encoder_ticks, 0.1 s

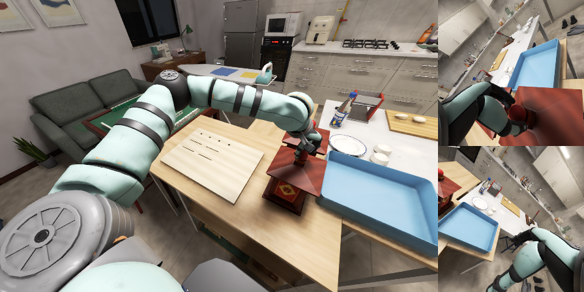R joints 93 103 -47 131 -129 120 -146, 379 -323 427, -1 0 -100, 92 -40 -1, 81, tips 13 -10 103, 18 89 104, 3 90 105. L joints 101 46 -87 97 89 -58 62, 542 8 245, 1 0 -100, -81 59 -1, 38, tips 13 -14 105, 18 -65 105, 3 -64 105. Torso joints 258. Base. Head 33 38. Camera 123 45 609, 59 43 -69, 54 -84 -6
3106,3218,1508,3534,579,3412,382,81,13,-10,103,18,89,104,3,90,105,3197,2573,1061,3156,3066,1387,2750,38,13,-14,105,18,-65,105,3,-64,105,258,0,0,2048,2421,2480

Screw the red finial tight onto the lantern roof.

3106,3219,1508,3534,580,3411,382,81,13,-10,103,18,89,104,3,90,105,3197,2573,1062,3156,3067,1387,2748,37,13,-16,105,18,-63,105,3,-63,105,258,0,0,2048,2420,2479
